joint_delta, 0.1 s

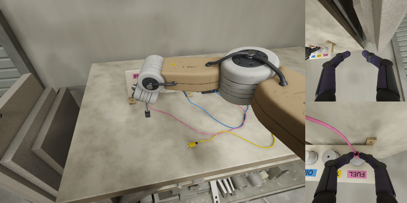R joints 95 -1 -105 66 -60 -36 67, 621 -80 80, 75 -5 -66, 7 100 0, 9, tips 0 -12 146, 0 13 146. L joints 109 82 -86 126 -62 -6 26, 456 362 209, 71 -27 -65, 35 94 -1, 29, tips 0 23 146, 0 -22 147. Torso joints 546. Base. Head -11 40. Camera 102 -14 489, 75 -15 -65, -20 -98 0

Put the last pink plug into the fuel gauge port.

R500496497477514511481491t500513494i500477489 L500500500500500500500501t500500500i500500499
